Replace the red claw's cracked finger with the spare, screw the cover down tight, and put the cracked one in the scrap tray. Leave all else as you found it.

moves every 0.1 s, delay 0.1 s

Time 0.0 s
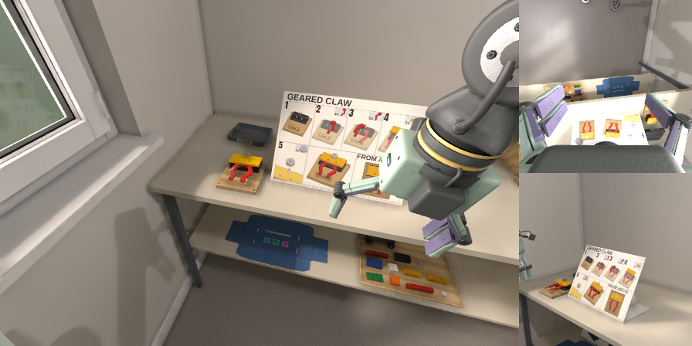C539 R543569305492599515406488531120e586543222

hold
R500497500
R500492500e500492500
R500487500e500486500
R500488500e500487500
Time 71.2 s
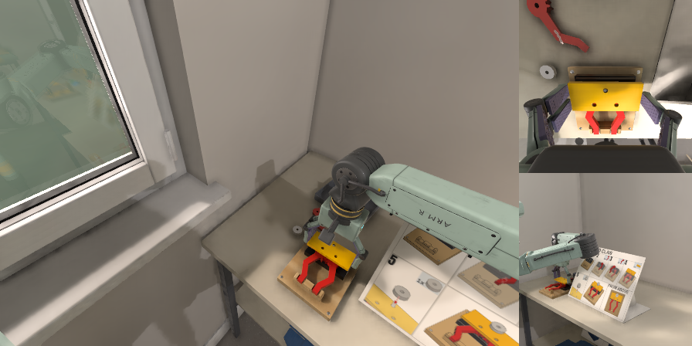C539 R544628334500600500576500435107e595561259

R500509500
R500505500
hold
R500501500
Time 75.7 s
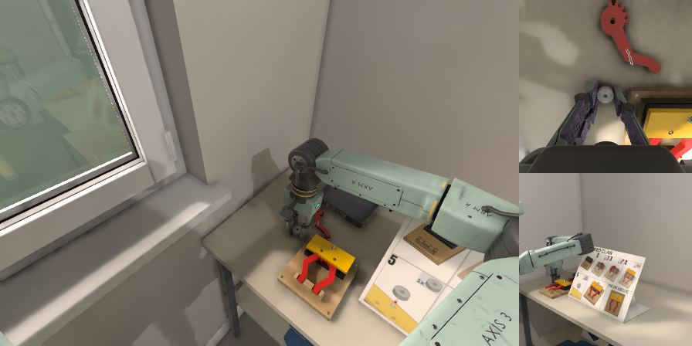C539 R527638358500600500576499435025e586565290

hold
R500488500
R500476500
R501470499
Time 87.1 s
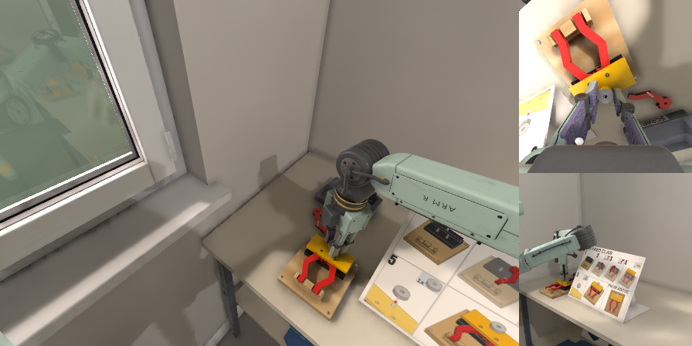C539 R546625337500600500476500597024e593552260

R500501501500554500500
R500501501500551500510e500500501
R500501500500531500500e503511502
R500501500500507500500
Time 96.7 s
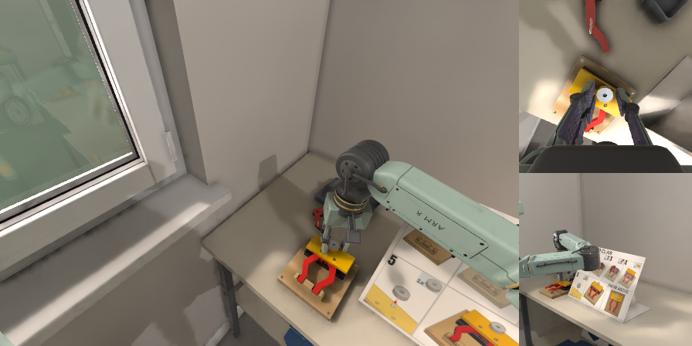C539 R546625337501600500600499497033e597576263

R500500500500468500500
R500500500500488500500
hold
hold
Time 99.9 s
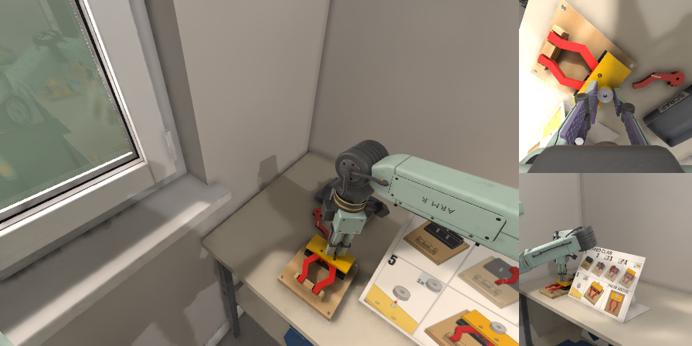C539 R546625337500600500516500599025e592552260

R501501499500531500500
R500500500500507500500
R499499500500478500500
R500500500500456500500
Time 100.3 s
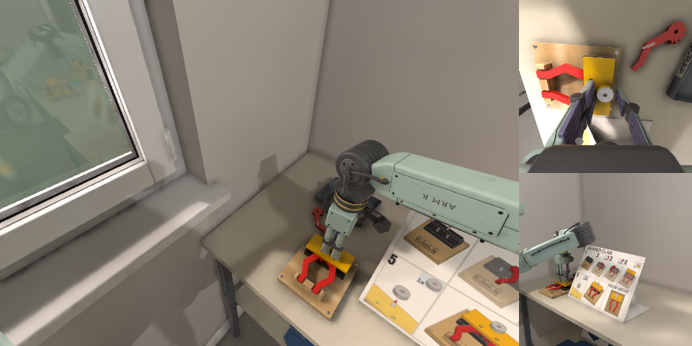C539 R546625336500600500559500581035e591548260

R501501500500447500500
R500500500500446500500
R499500500500447499500
R500500501500446499500e505517502
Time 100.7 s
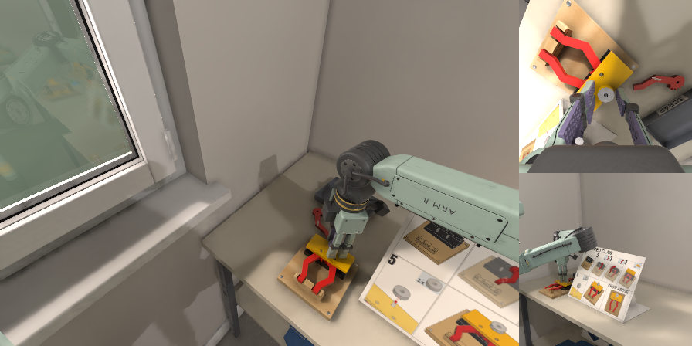C539 R546625336500600500480500598035e594556260

R500500500500446500500
R500501500500446500500
R500500500500447499500
R500500500500446499500
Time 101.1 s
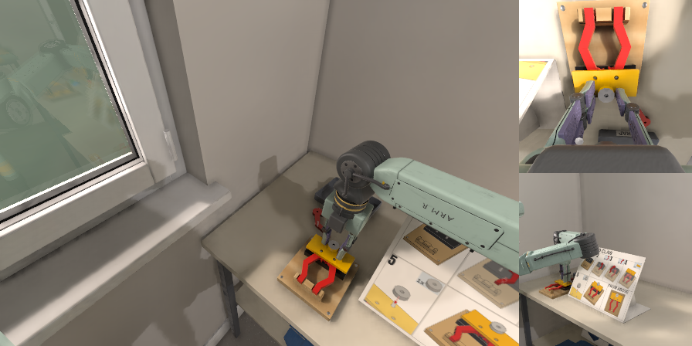C539 R546626336500600501420500560035e595561260

R500500500500445500500
R500500500500447500500
R500500500500447499500e502512501
R500500500500446499500
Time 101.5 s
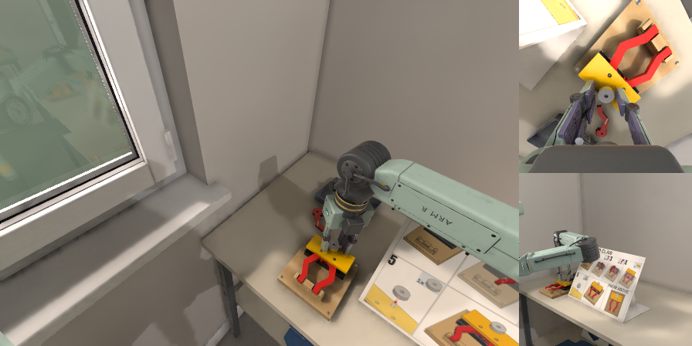C539 R546626337500600501402500482035e596566260

R500500500500446500500
R500500500499446500500
R500500500500447499500
R499500500500446499500
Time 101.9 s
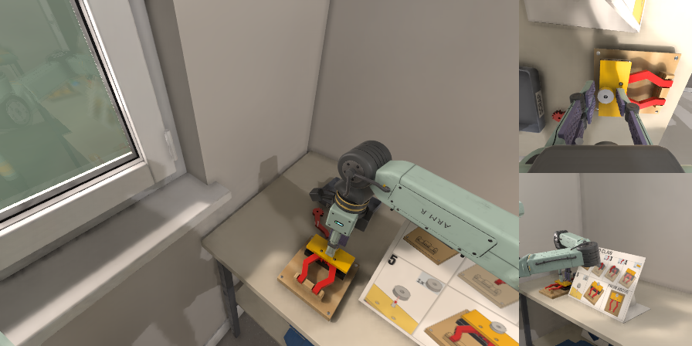C539 R546625336499600500447500415035e596571261

R500501500500445499500e500513504
R500501501500445500500
R500500500499446500500
R500499500500446499500
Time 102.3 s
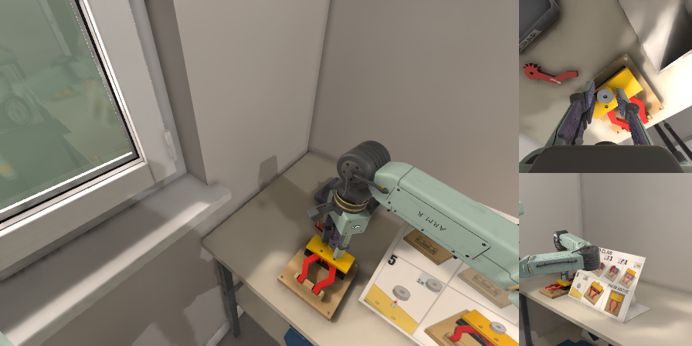C539 R546626337499600500527501404035e597576262

R500500500500446499500
R500501500500447499500
R500500500500447500500e499492500
R500500500500446500496
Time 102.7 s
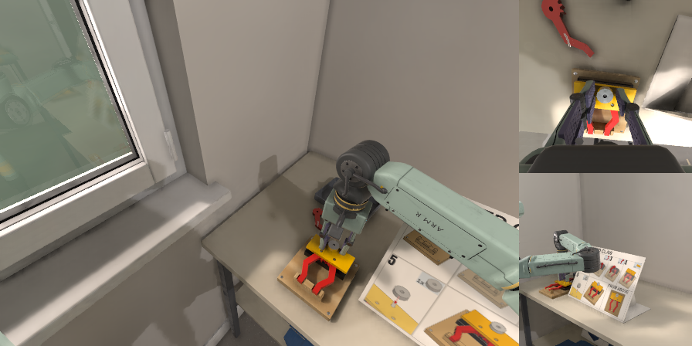C539 R546626337500600500589500454035e597578263

R500500500500446499500
R500500500500449499465
R500500500500469500500
R500500500499488500500
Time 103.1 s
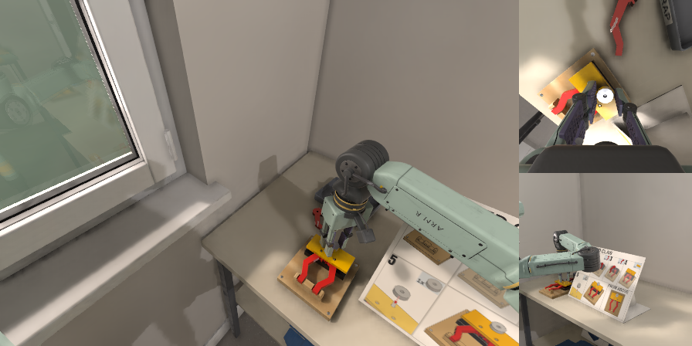C539 R546626337500600500595500532027e597577263

hold
hold
R501500499500524500500
R501500499500547500500
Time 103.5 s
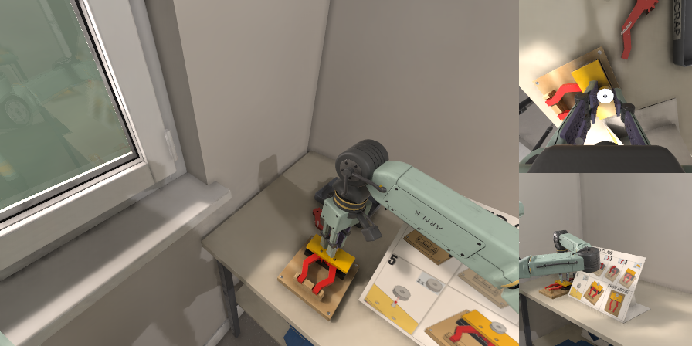C539 R546626337500600499591500542025e597577263

R501500499500554500500
R500500500500554500500
R500500500500555500500
R501500500500555500500
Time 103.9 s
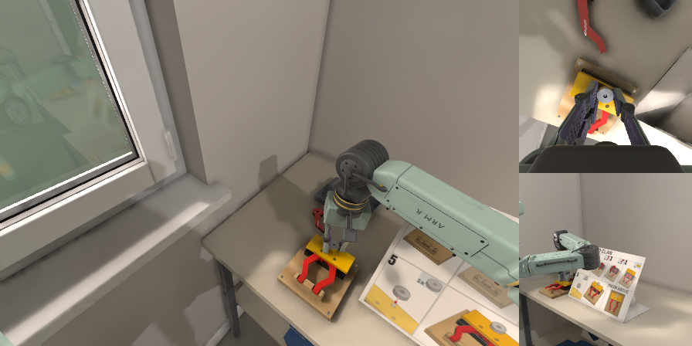C539 R546626337500600499595500468024e596574263

R501500500500555500500
R501500500500554500500
R500500500500555500500
R500500500500554500500
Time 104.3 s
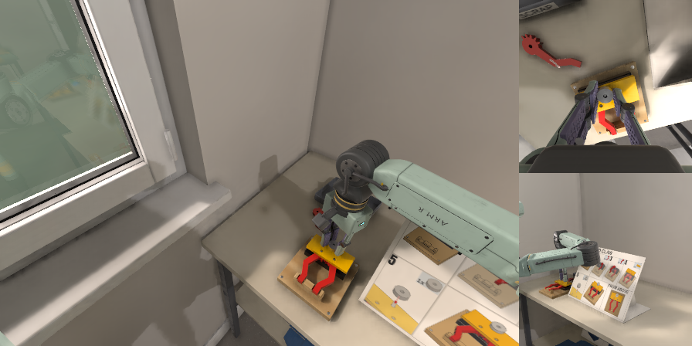C539 R546626337500600499539500408024e596570262

R501500500500554499500
R501500500500554499500
R501500500500554500500
R501500500500554500500
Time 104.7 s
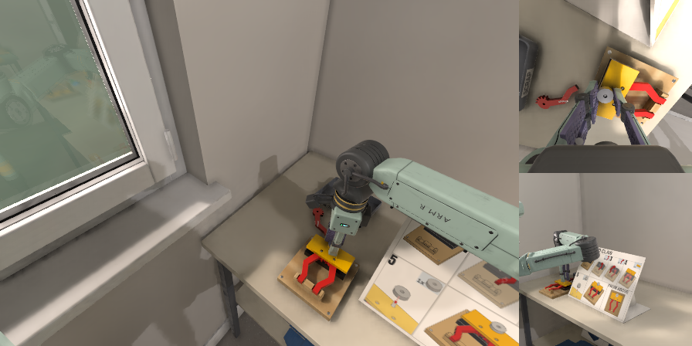C539 R546626336500600499458499409024e596564261

R501500500500554499500
R501500500500554499500
R501500500500555499500
R501500500500554499500
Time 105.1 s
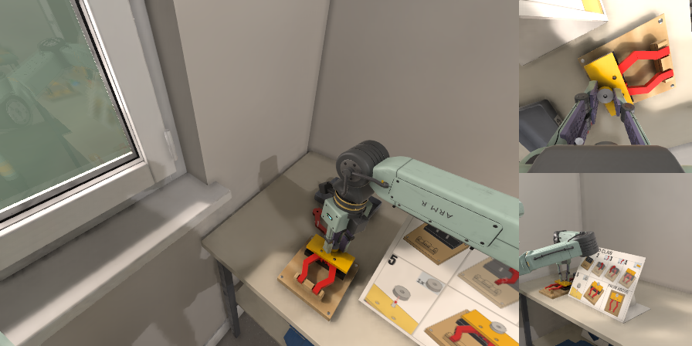C539 R546626336500600500405500469024e594558260

R501500500500555500500
R501500500500555500500e496487499
R501500500500555500500e499498500
R501500500500551500500e501504500
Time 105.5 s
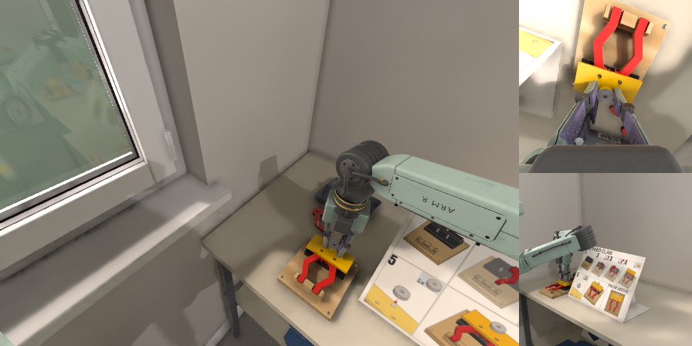C539 R546626337500600500413500549024e592552260

R501500499500532500500
R501500499500512500500
hold
hold
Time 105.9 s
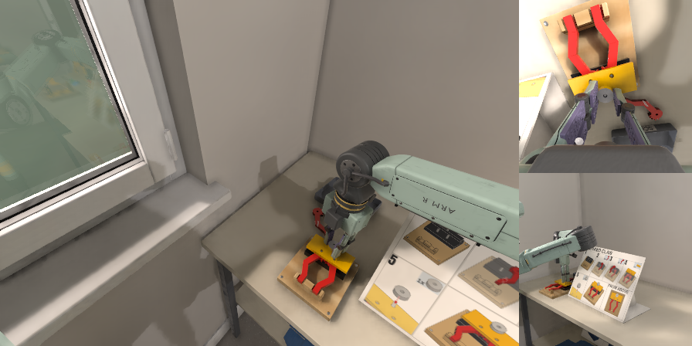C539 R546626337500600500446500584025e593553260

R500500499499522499500
R500500499499540500500e499496501
R501499499500529500500
R501499500500510500500e501503499
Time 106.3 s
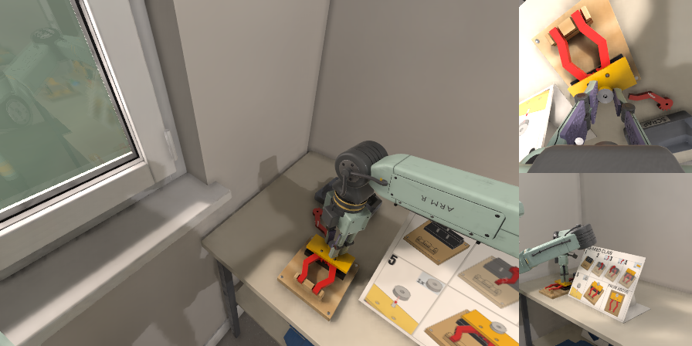C539 R546626337500600500474500596025e592552260

hold
hold
R501499499500501500515
hold
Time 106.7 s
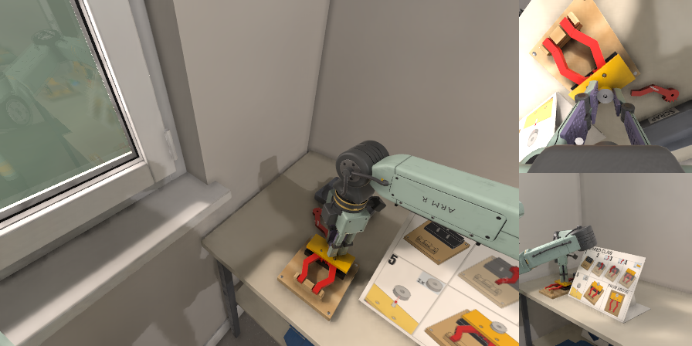C539 R546626337500600500482500598024e593552260

hold
hold
hold
hold
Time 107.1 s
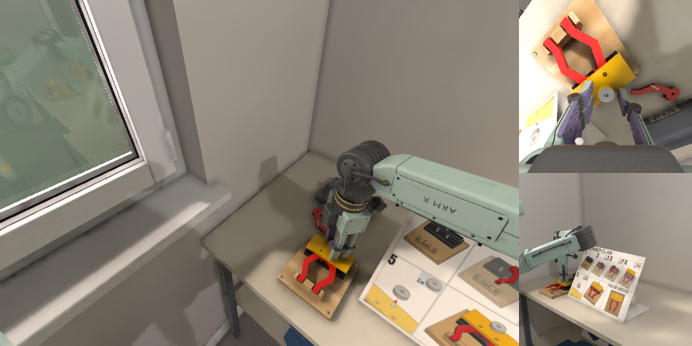C539 R546626336500600500482500598039e593552259

R499499500
R499489501
R499480505501499499493
R497485519506497498500
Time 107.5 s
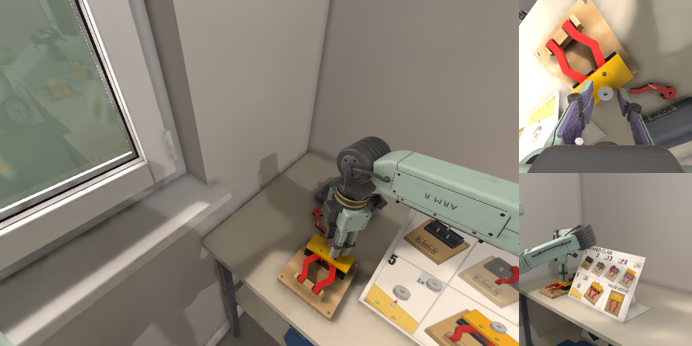C539 R546622337500600500482500598039e592551259

R495496533511495497500
R494503541514494496500
R493505542515494496500
R494504535513495497500
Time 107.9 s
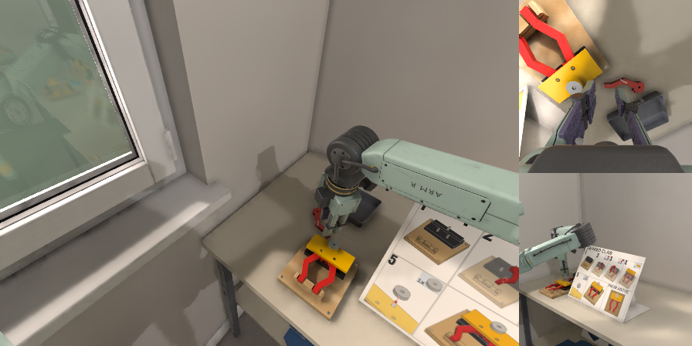C539 R544621351505598517475485596032e591550265

R495503527510492496500
R498502515504475492500
R499500504499457487500
R500500500497450485500
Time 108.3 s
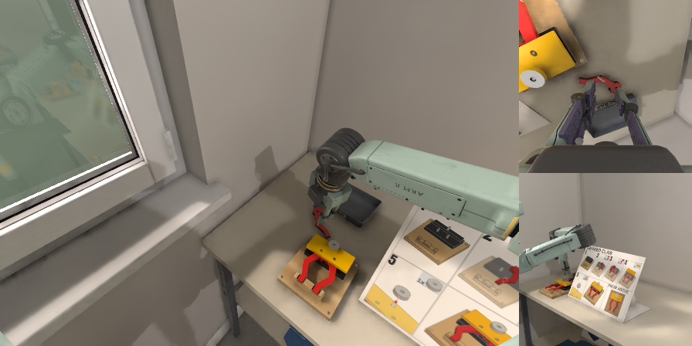C539 R542622361507596528447480583032e590552270

R500500500497448485500
R500500500497447484500
R500500500497448484500
R500500500496447484500
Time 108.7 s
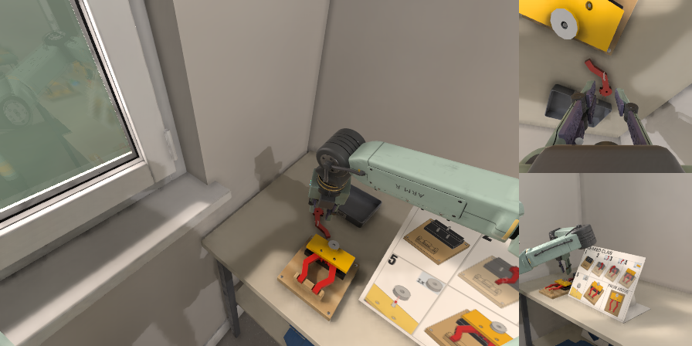C539 R542622361507595529401504509032e590553270

R501500500496448484500
R500500500496448484500
R500500500496449485500
R500500500496448485500
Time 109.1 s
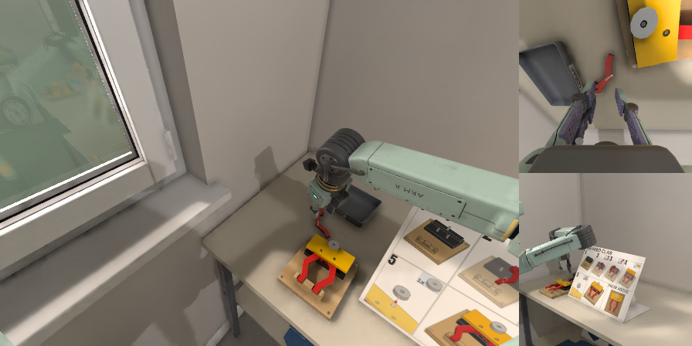C539 R542622361507596528421523443032e590553270

R500500500497448485500
R500500500497447484500
R500500500496449484500
R500500500496448484500
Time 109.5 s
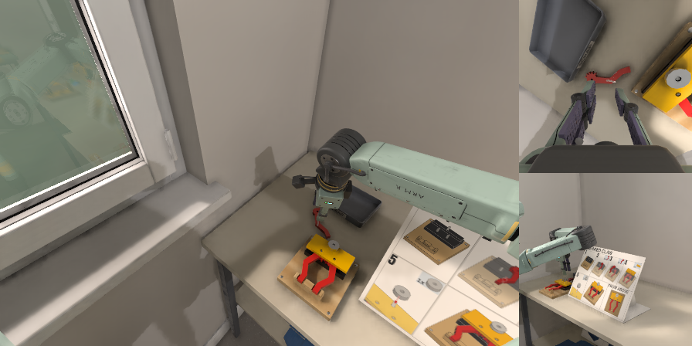C539 R542622361507596529491529405032e591554270

R500500500496447484500
R500500500497449485500
R500500500497449485500
R500500500496449484500
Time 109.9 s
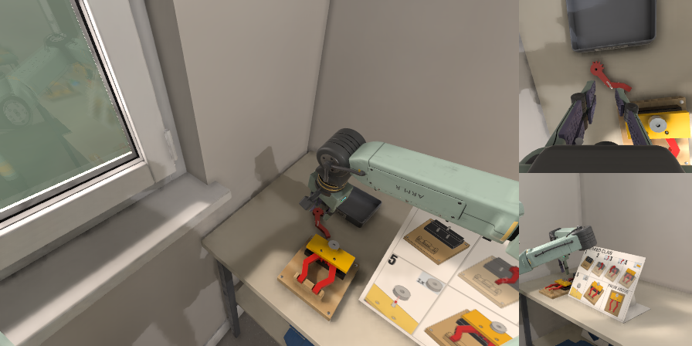C539 R542622361506596529568517429032e591554270

R500500500497452485500
R500500500498471491500
R501500500499490497500
hold
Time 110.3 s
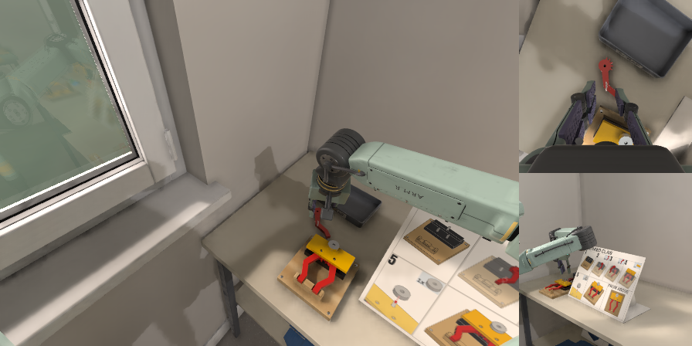C539 R542622361507596528597500476032e591554270

R500500500500500500500
R500502500500499500500
R501512504500496500500
R503523507500493500500
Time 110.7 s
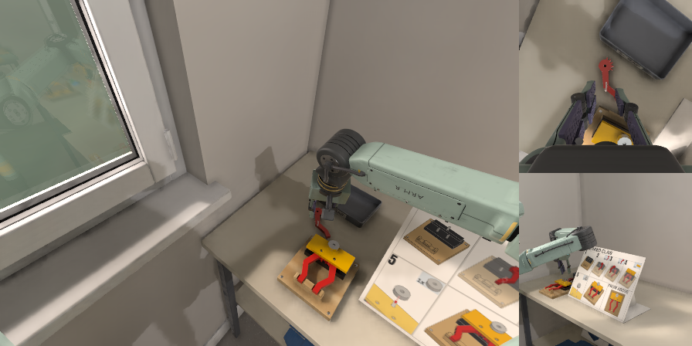C539 R542623361506596528598500478032e591555270

R502526508500493500500
R502522507501496500500
R501518506501498500500
R501516505
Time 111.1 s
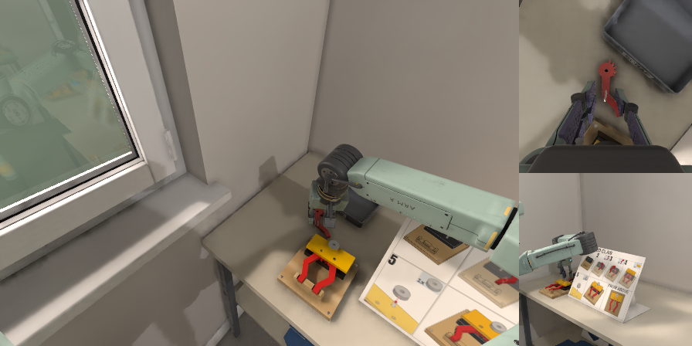C539 R544633364504596529599500486032e592561273

R500510503
hold
hold
R500499499500500500467
hold
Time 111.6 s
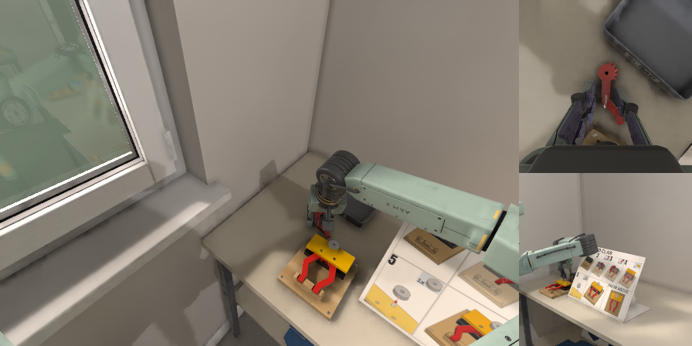C539 R544637366504596529599500486032e592563274

hold
hold
hold
hold
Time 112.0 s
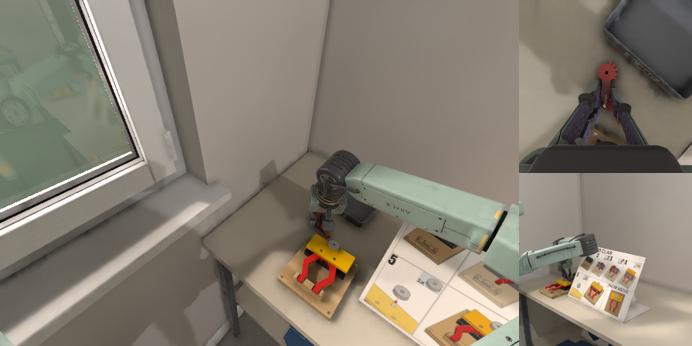C539 R544637365504596529599500486013e592563274

hold
hold
hold
hold
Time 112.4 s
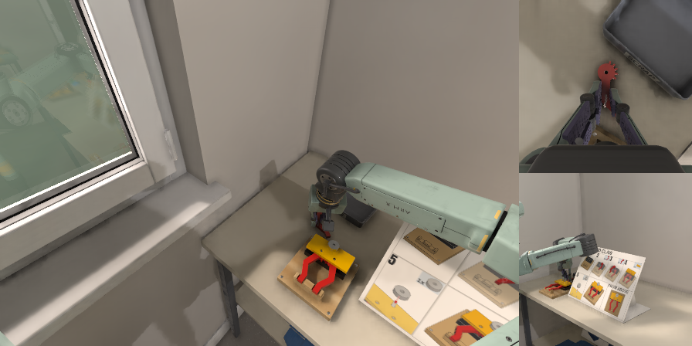C539 R544637365504596529599500486013e592563274

R500489500
R501478501
R504474505498501499500
R510477511495502498500
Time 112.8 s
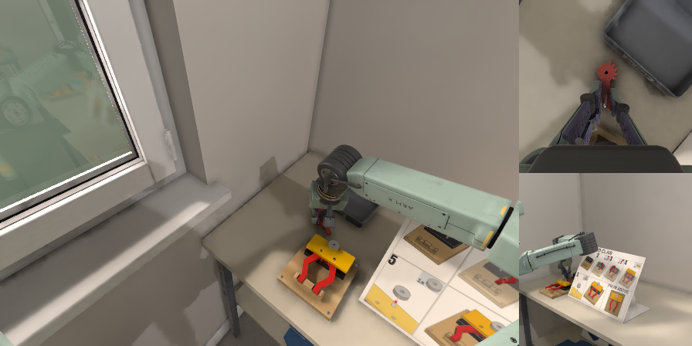C539 R544632366504595529599500486012e592561273

R518486520491504496500
R525493529488506494500
R529496533487506492500
R530497533488506492500
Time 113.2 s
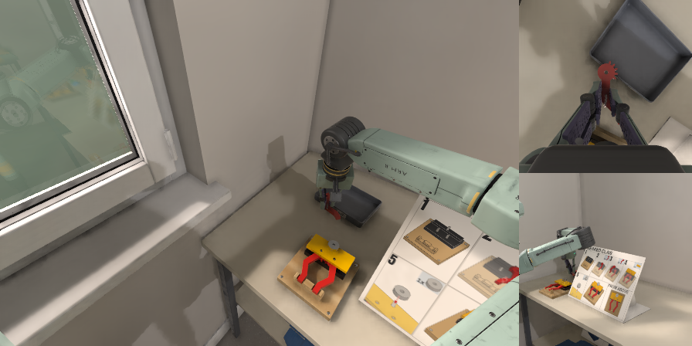C539 R551625374510598516598493481012e586556284

R529497532489506492500
R529497531489506491500
R523498525491505492500
R517499519494507493500
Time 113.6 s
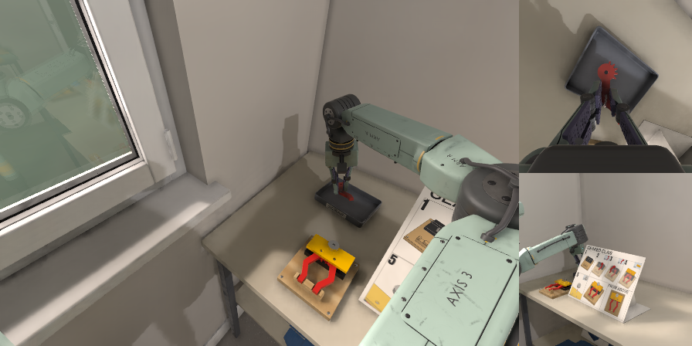C539 R564623388522598496594478475012e574557303

R510500510502524494500
R503500503511542494500
R501500500515550493500
R500500500515552494500
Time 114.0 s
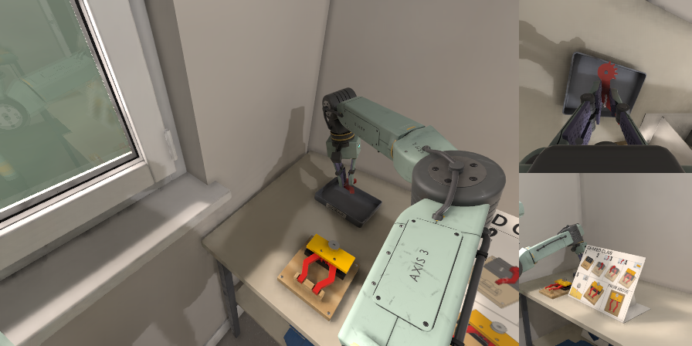C539 R569623393527596489577472443012e567558311

R500501500515552495500
R500501500515552494500
R500500500515552494500
R500499500514548495500
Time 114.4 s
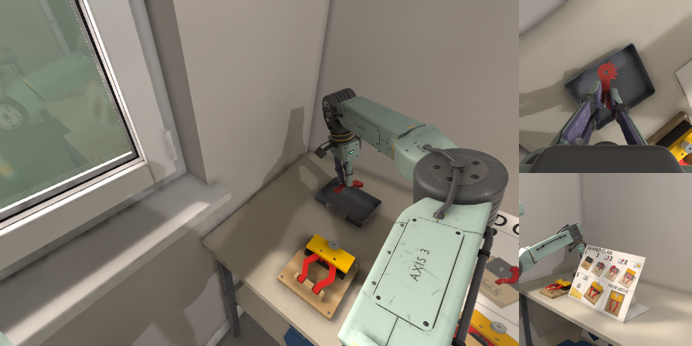C539 R569623393527596489509486401012e567557311

R500499500509531497500
R500500500
hold
R500500500500500500500
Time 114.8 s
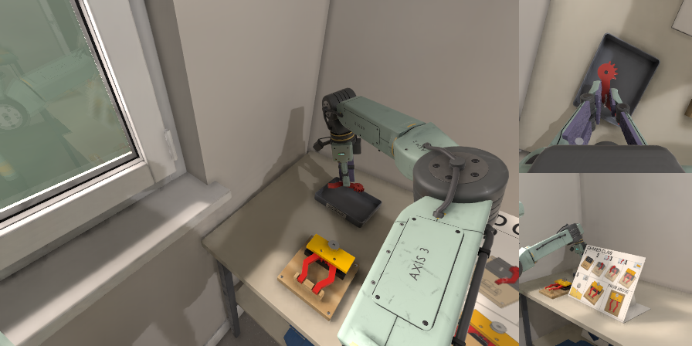C539 R569623393527596489463500407012e566557311

hold
R500501500
R499510501500498500500
R497519502500497499500
R498523501
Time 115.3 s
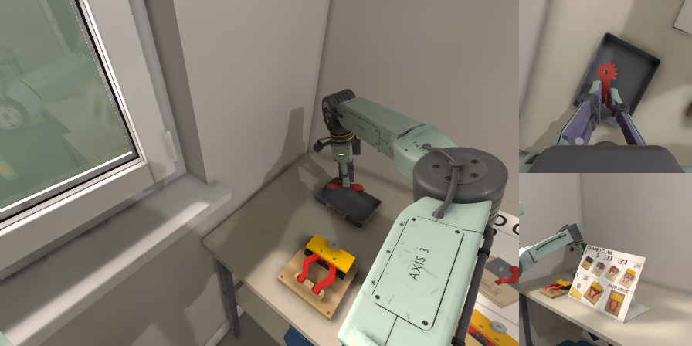C539 R569625393527596489464500407012e567557311

R499522500
R500517500
R500512500
R500506500
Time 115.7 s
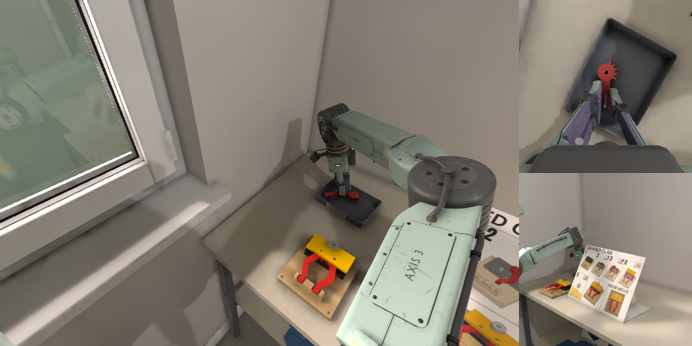C539 R568634393528595490465500406012e567562312

hold
hold
R500500500500500500516
hold
